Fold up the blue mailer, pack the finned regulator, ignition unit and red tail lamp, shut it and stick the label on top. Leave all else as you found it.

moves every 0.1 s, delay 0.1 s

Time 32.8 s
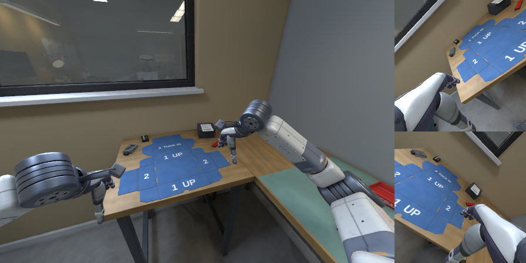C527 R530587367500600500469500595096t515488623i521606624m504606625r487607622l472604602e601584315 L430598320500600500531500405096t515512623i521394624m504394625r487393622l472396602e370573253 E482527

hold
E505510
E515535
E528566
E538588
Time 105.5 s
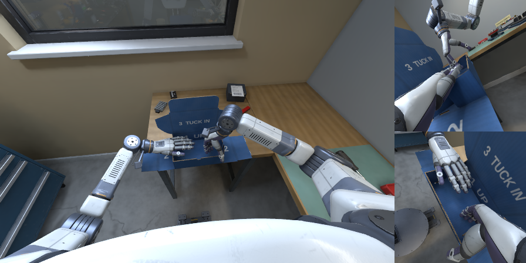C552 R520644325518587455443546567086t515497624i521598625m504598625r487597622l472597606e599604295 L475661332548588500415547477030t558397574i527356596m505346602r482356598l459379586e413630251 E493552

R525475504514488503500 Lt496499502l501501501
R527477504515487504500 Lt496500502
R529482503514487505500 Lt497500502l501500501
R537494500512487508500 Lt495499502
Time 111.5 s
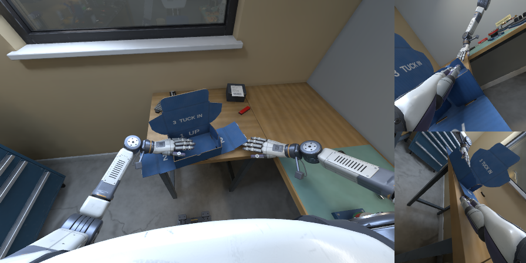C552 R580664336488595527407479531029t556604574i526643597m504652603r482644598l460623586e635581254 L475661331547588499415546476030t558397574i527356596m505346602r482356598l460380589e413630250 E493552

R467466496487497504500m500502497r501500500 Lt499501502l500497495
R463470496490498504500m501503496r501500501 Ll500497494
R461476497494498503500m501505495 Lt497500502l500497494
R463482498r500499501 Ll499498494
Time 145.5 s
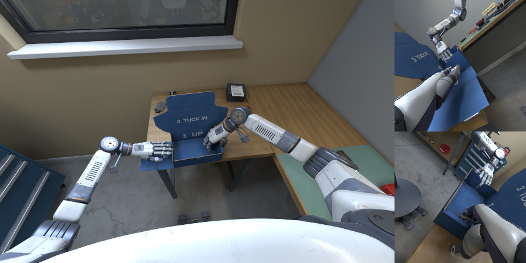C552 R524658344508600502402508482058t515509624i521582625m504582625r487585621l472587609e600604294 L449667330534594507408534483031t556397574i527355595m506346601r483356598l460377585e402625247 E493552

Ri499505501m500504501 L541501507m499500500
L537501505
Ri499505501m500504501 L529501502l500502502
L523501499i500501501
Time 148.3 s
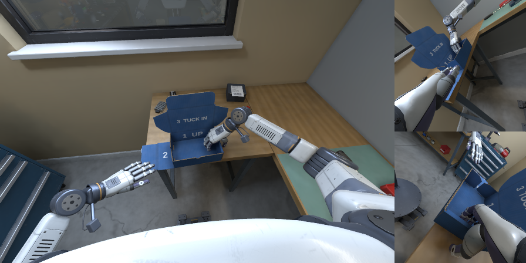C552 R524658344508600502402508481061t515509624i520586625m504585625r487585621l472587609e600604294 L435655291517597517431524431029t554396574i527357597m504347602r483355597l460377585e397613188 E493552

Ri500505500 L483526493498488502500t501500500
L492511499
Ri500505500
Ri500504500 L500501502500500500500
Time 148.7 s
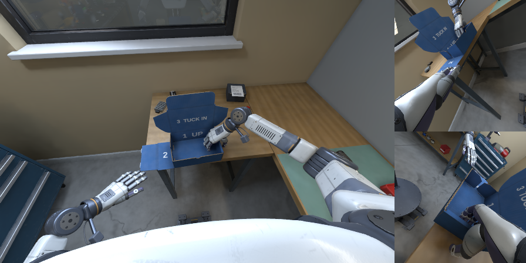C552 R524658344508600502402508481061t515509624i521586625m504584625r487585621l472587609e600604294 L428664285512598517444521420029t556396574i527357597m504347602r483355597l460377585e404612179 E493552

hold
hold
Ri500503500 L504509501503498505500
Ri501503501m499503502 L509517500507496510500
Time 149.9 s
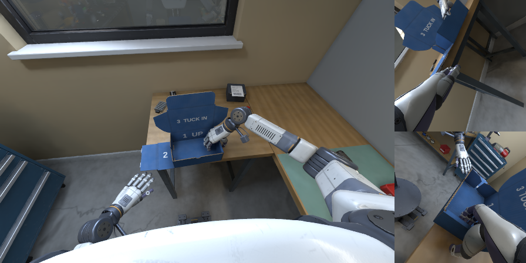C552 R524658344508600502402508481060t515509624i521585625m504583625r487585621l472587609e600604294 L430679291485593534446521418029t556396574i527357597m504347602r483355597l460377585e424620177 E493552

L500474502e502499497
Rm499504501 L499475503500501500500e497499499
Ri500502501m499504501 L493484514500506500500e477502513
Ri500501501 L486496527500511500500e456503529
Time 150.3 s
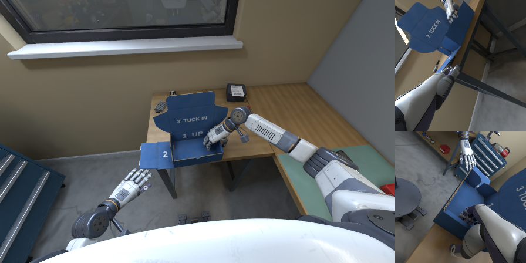C552 R524658344508600502402508481061t515509624i521585625m503584625r487585621l472587609e600604294 L429669293485593534446521419029t556396574i527357597m504347602r483355598l460377585e424620178 E493552

Rm500504501 L481502535500514499500e447502539
L480503536500514499500
L480503536500514500500
Ri500501500m500503501 L482501533499513500500
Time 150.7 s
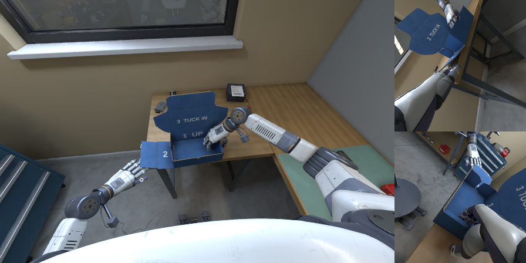C552 R524658344508600502402508481061t515509624i521585626m503585625r487585621l472587609e600604294 L423669304491593536433521429029t556396574i527357597m504347602r483355597l460377585e406621191 E493552

L490494524497510498500m500499499
Rm501503501 L499486512494507495500
L506481505492505494500
Ri499501500 L506482503493504494500
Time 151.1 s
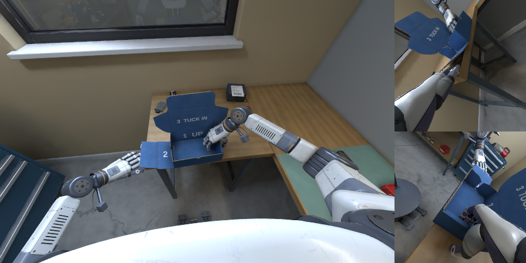C552 R524658344508600502402508481060t515509624i522585626m504585625r487585621l472587609e600604293 L419666313499594533423521439029t556396574i527357597m504346602r483355597l460377585e393619205 E493552

L504488502495503496500m501500500
Ri499500500
Rm501503501
hold
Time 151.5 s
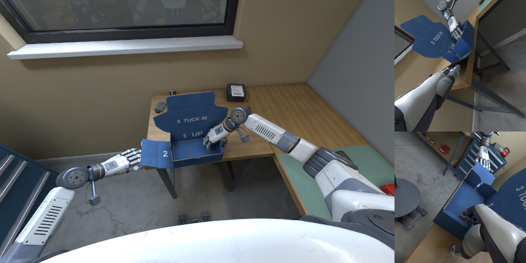C552 R524658344508600502402508481061t515509624i522585625m504585625r487585621l472587609e600604293 L421661314505596526422520441029t556396574i527357597m505347602r483355597l460377585e390617209 E493552

Ri498500500m501503501
Lm500499499
hold
L500500501
Rm501502501 L500499500i500500499
hold
L501500501i500499499
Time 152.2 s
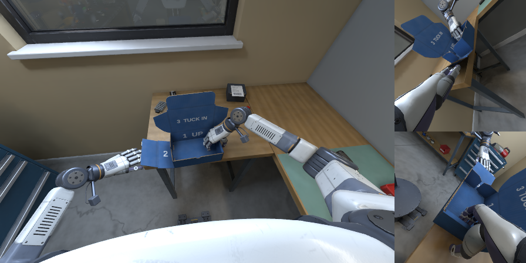C552 R524658344508600502402508481061t515509624i521584625m504585625r487585621l472587609e600604294 L421661313505596526422521441029t556396574i527358597m505346601r483355597l460377585e390617209 E493552

Li500500501m500501500
Rm500502501 Li500500501
L505496502498501499500i500500499
L516485504494502496500i500500499
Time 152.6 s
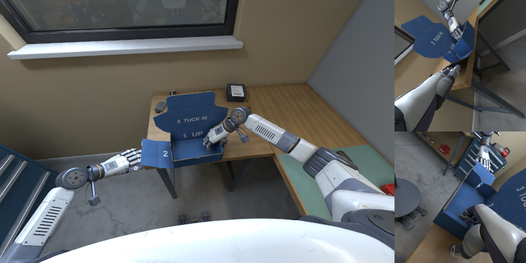C552 R524658344508600502402508481060t515509624i521584625m504585625r487585621l472587609e600604294 L421661313506596526422521441029t556396574i527357598m505348602r483355597l460377585e390617208 E493552

L527475506491504493500
L535473508491504493500
L537477508493503495500m500501502e504508526
Ri499500501 L539482508495501497500e510512522
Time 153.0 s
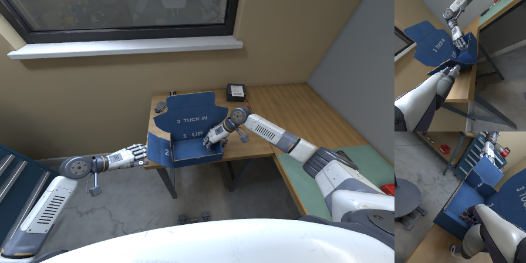C552 R524658344508600502402508481060t515509624i521584625m504585625r487585621l472587609e600604294 L432652315514598516421521442028t556396574i526358598m504347602r483355597l460377585e388617216 E493552

Rm500502502 L534487508m500499500
L520494505i501499499
Rm500501501
Li500500501m500500499
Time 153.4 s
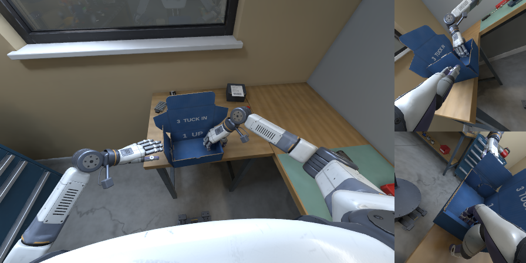C552 R524658344508600502402508481060t515509624i521584626m504585626r487585621l472587609e600604294 L443647316516598512421520442029t556396574i527357597m504347603r483355597l460377585e391621223 E493552

L499501502
Li501499500m500499499
Ri500501500 Li501499499m500499499
hold
hold
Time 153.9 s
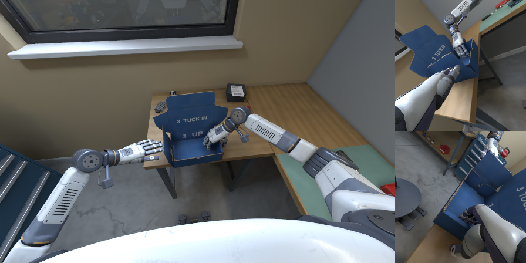C552 R524658344508600502402508481060t515509624i521584626m504584625r487585621l472587609e600604294 L443647316516598513421521442029t556396574i527357598m504347602r483355597l460377585e391621223 E493552

Li500499498
Ri500501500
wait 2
Lt501501500i500501501
Ri500502500 Lt513511507i498507508m500504504r500501501l500500501
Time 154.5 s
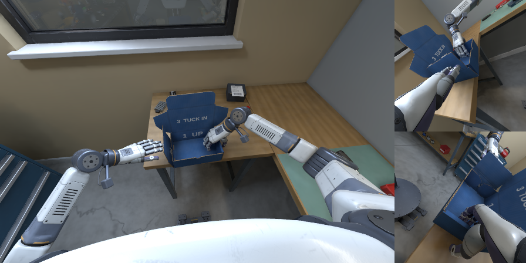C552 R524658344508600502402508481060t515509624i521584625m504584625r487585621l472587609e600604294 L443647316516598513421521442029t556396574i527357597m504347602r483355597l460377585e391621223 E493552

Lt523539525i497516516m500518515r501509509l501502503
Lt508568541i495530523m500528518r503516514l504506508
Lt469587543i496529519m500536516r504523517l508512512
Lt441578524m500523508r503526514l509514512
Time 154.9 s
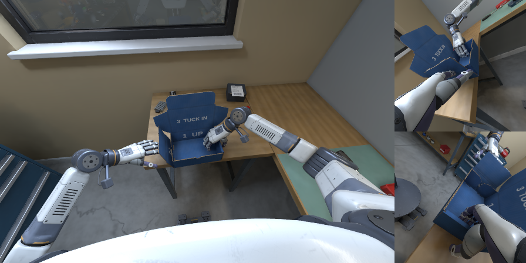C552 R524658344508600502402508481060t515509624i521584625m504585625r487585621l472587609e600604294 L443647317516598513421521442048t576433599i523375614m504365617r484364606l462380588e391621223 E493552

Lt455547507i499509504m500514504r502520509l506509507
Rm499501501 Lt474522497m500511501r501512504l503504503
Lt490508498m500509501l501502502
Lm501506500l501503502
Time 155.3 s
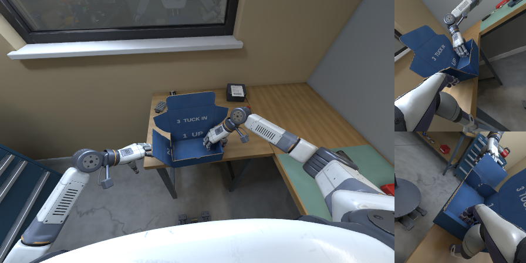C552 R524658344508600502402508481060t515509624i521584625m504585625r487585621l472587609e600604294 L443647316516598513421521442096t521509624i521395624m504393625r487391621l470393600e391621223 E493552

L501500504500502498500t498487501i500509501m500509500r500510500l502509505
L502496509502508495500t499488501i500512501m500512499r500513500l501510505
L503493513504512493500t500487500i500513500m500512500r500513500l501507504
L503491515505514492500t500489500i500511500m500512500r500513500l500505503
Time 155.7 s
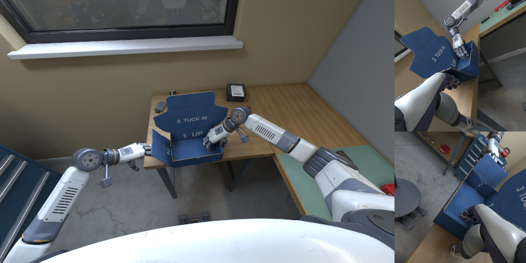C552 R524658344508600502402508481060t515509624i521584625m504585625r487585621l472587609e600604294 L443647318520597513420524445081t515501625i521404626m504406625r488402621l472401605e391621225 E493552

L503491515504515491500t500488500i500512500m500512500r500513500l500514503
L503491515504515491500t500488500i500512500m500512500r500513500l500509503
L504491514504513491500t500489500i500511500m500512500r500512500l500512501
L506492511503509492500t500490500i500511500m500505500r500512500l500512500
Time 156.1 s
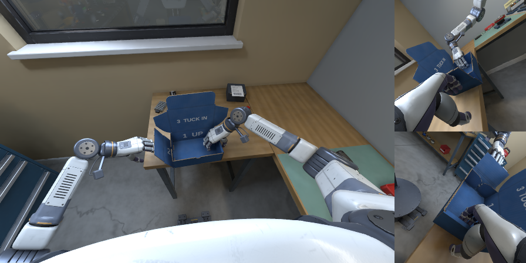C552 R524658344508600502402508481060t515509624i521584625m504585625r487585621l472587609e600604294 L445643323534593514414536464052t515487624i521419626m504422625r488419621l472414609e391621233 E493552

L508493507502506493500t500492500i500505500m500505500r500505500
Ri500502501 L509494505501504494500t500498500i500505500r500504500l500503500
L509495504501503494500t500497500l500503500
L509495505501503494500t500496499i500504499m500501499
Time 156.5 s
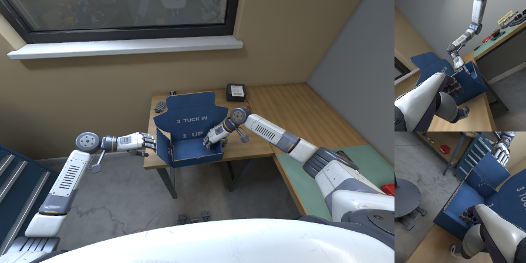C552 R524658344508600502402508481060t515509624i521584625m504585625r487585621l472587609e600604294 L448639326545589513415546475033t515478625i521429626m504430625r488429621l472425609e394622238 E493552

L509494505502503494500t500498500i500501500m500499500
L509494506502504494500i500499500m500499500
Ri501502500 L509495505501504494500
L510495505501504494500
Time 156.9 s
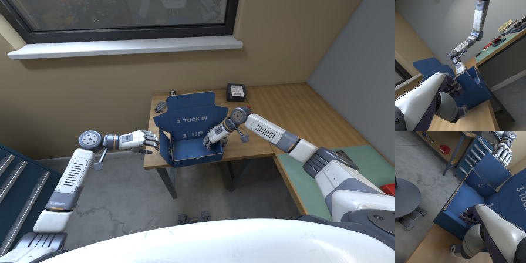C552 R524658344508600502402508481060t515509624i521584626m504585625r487585621l472587609e600604294 L451636327552584513418554480029t515475624i521431625m504431625r488430621l472428609e397624241 E493552

L509495505501503494500
L509494505501503495500m500499501
Rm499500501 L510495505501502496500
L511496504500501497500
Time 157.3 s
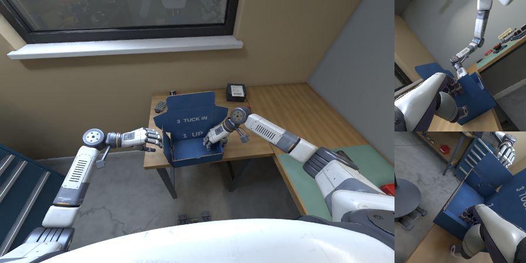C552 R524658344508600502402508481060t515509624i521584625m504585625r487585621l472587609e600604294 L455634328560579512422561485030t515476625i521431625m504431625r488430621l472428609e400625244 E493552

L511496503500500498500
L511495504500500498500
L512496504m500498500
L512498504500500499500
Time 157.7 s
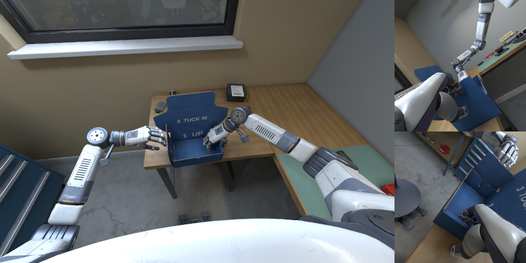C552 R524658344508600502402508481060t515509624i521584625m504585625r487585621l472587609e600604294 L460631329562577512424564486030t515476625i521431625m504431626r488430621l472428609e402626245 E493552

L512500504
Ri501503500 L512501504m500499500
L514502504500500502500
L518505505498500508500
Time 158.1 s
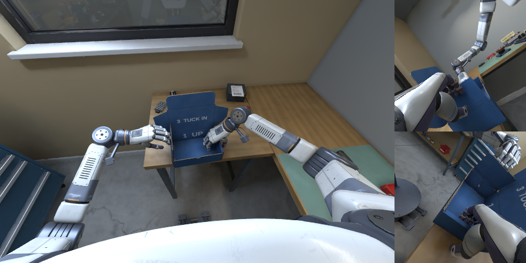C552 R524658344508600502402508481060t515509624i521584625m504585625r487585621l472587609e600604294 L464631330563577512425564486030t515476625i521431625m504430625r488430621l472428609e404627247 E493552

L520507505497500515500
L518508505496500519500
L513508504496500520500m500501500
L509508504496500521500
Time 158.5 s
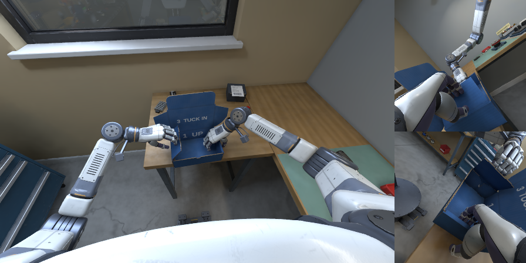C552 R524658344508600502402508481060t515509624i521584625m504585625r487585621l472587609e600604294 L471633331550586509415550484030t515476625i521431625m504430625r488430621l472428609e404625252 E493552

L507508503496500521500
Rm498500501 L506508503497499521500i501500501
L504512503497499519500
L500519502497500516500
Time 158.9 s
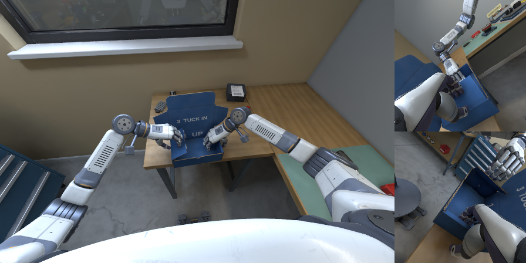C552 R524658344508600502402508481060t515509624i521584625m504585625r487585621l472587609e600604294 L473636332523597505405524482030t515476625i521430625m504431625r488430621l472428609e402621261 E493552

Rm499500501 L497527501497500511500
L496530501499500506500i500501499
L498532501499500503500
Rm500500501 L499533501499500503500
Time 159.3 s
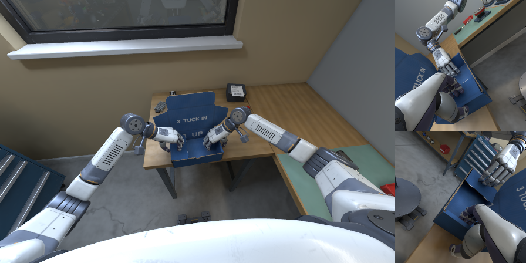C552 R524658344508600502402508481060t515509624i521584625m503584625r487585621l472587609e600604294 L472644331507600502402507481030t515476625i522431626m504431625r488430621l472428609e403620263 E493552

L500529501499500503500i499500500
L500518502
Ri500502501
Li500502500
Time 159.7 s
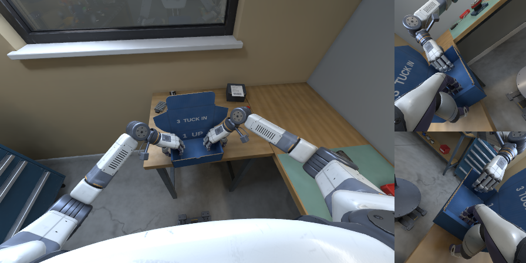C552 R524658344508600502402508481060t515509624i521585625m504584625r487585621l472587609e600604294 L472654331504600501402504481031t515476625i521430625m504430625r488430621l472428609e404621262 E493552

Rm500500501 Lm500502500
Lt500496500i500501500m500501500r500503500l501504500
L500502502499501503500t500494500r500504500l501505500
L500502502499502507500r500504500l500505500
L501502502498503510500t500497499i500503499m500502499r500501500l500503500
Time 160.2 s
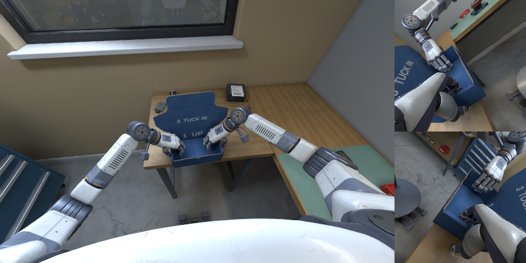C552 R524658344508600502402508481060t515509624i521584626m503584626r487585621l472587609e600604294 L472654331502600501402502482028t515473625i521430626m504430626r488432621l473431609e405621262 E493552

L502503502498503510500t501481494i500512497m500506498r500502499
Ri500503499m501500500 L502503502498503508500t503467486i499519494m500510497r500504499
L502502501499502506500t504461481i499521493m500511497r500505499
L501502501499501504500
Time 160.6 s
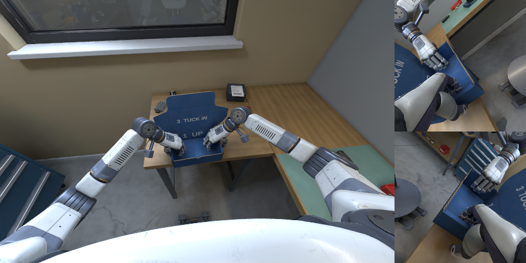C552 R524658344508600502402508481060t515509624i521584626m504584625r487585621l472587609e600604294 L471655331490599499402490486021t516469624i521433625m504433624r487435621l472434609e406619267 E493552

Ri499502500 Lt504461480i500521493m501510497l500502500
Lr501503499
Ri499503501 Lt504466482i500516494r500503500
Rm501503502 L504499502501500495500t504469484i499516494m500506499r500502500l500503500
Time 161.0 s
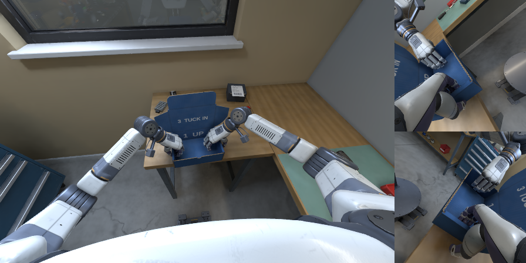C552 R525658344508600502402509481058t515509624i521582624m504582625r487585621l472587609e600604294 L471656331486599498402486486004t516460621i521441623m504441622r488439620l472435609e407619268 E493552

L502499502502500489500r500502500
Ri499506501m500504501 L500499501502500485500t504468482i499517493m500506498r500502500l500503500
Ri499507500m500504501 L499500501502500483500i500518493m500507497
Rm500505501 L499500502502500483500t504469483r500503499
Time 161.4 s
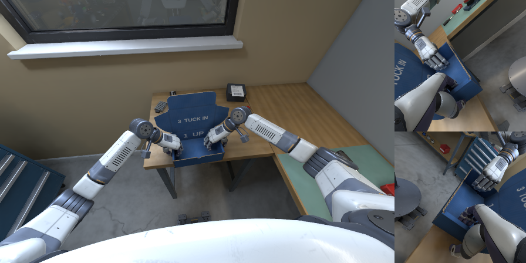C552 R524658344508600502402509481058t515509624i521582625m504582625r487585621l472587609e600604294 L470655331497600500401497486003t515459622i520441624m504441624r488441620l472439609e405620264 E493552

Ri499508500 L499500502502500483500i499519492r500504499
L499500501502500484500
Rm500505501 L499500501503500484500r501505498l501502499
Ri499508500 L499499502502500488500
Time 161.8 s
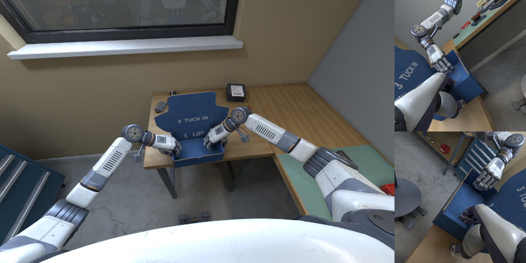C552 R525658344508600502402509481059t515509624i521583625m504583625r487585621l472587609e600604294 L470655331519598502403519487003t515458621i519440624m504440624r487440621l472439610e403622258 E493552

hold
Lt505471485i502520491r501506498
Ri499509500m501505501
hold
